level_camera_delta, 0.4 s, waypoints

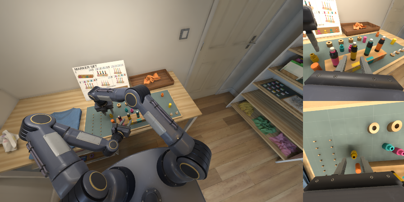R -327 673 403, 0 100 0, 96 0 29, 44. L -173 664 331, 19 39 90, 98 0 -21, 40. Base. Camera 758, 0 79 61, 100 0 0

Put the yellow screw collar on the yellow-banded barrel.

R501544502 L506513532500500500500 B500500500
